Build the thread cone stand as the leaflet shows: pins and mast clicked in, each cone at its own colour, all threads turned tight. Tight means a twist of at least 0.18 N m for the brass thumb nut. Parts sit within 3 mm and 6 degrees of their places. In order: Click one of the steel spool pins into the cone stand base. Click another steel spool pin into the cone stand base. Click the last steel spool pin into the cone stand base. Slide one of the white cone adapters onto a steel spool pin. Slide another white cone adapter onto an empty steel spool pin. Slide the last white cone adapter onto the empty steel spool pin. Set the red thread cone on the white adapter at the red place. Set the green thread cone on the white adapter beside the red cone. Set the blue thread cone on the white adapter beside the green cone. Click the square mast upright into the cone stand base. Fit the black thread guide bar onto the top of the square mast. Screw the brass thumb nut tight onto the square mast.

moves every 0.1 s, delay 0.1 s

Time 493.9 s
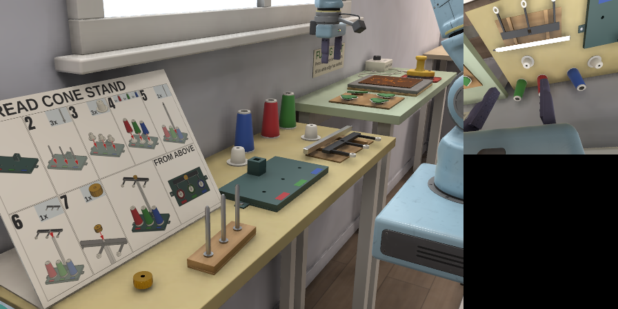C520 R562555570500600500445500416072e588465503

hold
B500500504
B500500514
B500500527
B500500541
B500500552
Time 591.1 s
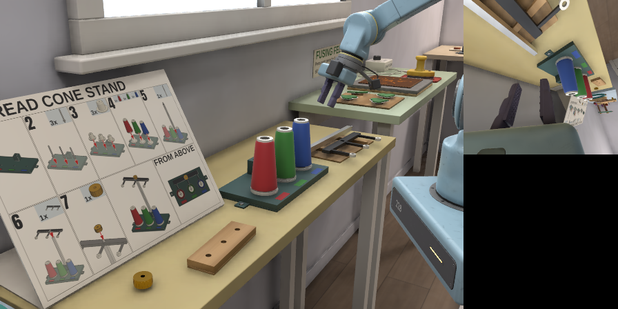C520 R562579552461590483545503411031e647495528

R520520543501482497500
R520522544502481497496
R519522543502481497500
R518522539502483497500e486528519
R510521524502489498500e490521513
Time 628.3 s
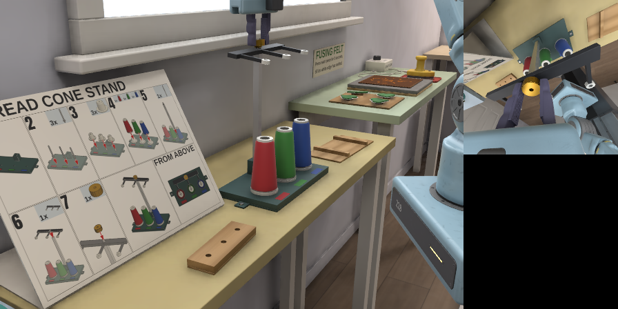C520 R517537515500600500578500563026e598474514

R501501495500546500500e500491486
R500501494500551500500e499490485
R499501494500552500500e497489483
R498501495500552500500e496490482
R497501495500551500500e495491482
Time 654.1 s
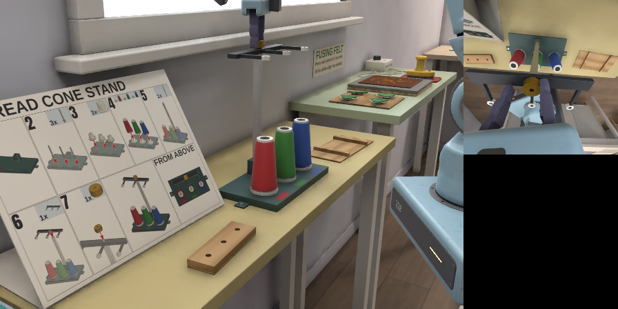C520 R515537516499600500526500597044e585460480

R501490501
R502486501
R507482498
R513480493
R521478486
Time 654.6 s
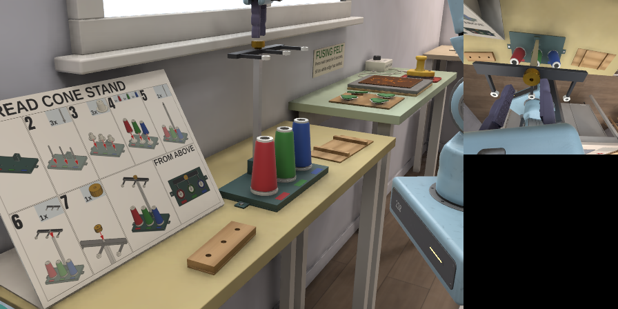C520 R517531516499600500526500597044e587459478

R527479480
R529480478
R526483480
R520487484
R514491489
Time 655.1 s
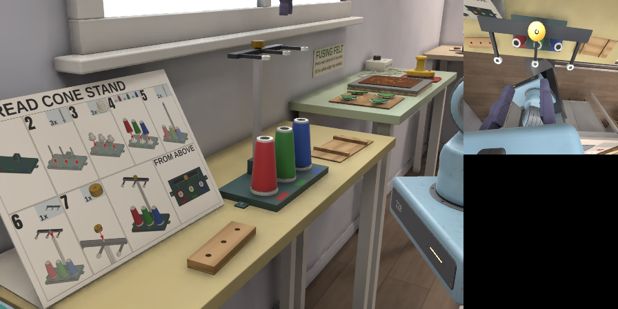C520 R530520507499600500526500597044e599454464

R507495495
hold
hold
hold
hold
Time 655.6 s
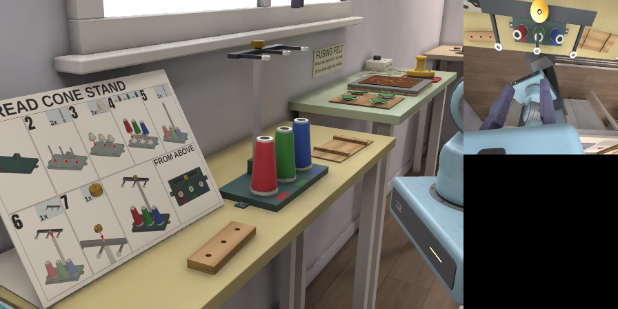C520 R534517504499600500526500597044e603453460

hold
hold
hold
hold
hold
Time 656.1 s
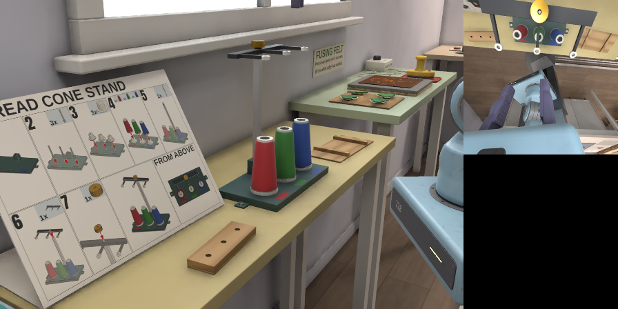C520 R534517504500600500526500597044e603453460

done
